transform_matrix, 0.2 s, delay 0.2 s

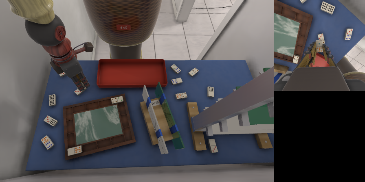R 429 -181 832, 0 0 -100, -83 -56 0, 24. Base. Camera 719 15 1374, -41 5 -91, 5 100 4
matrix: 0.563 -0.826 0.005 0.429 -0.826 -0.563 -0.004 -0.181 0.006 -0.002 -1.000 0.832; gripper: 0.024
base: 0.000 0.000 0.000

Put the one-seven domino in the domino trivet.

matrix: 0.984 -0.175 0.009 0.502 -0.175 -0.985 0.002 -0.169 0.009 -0.004 -1.000 0.832; gripper: 0.014
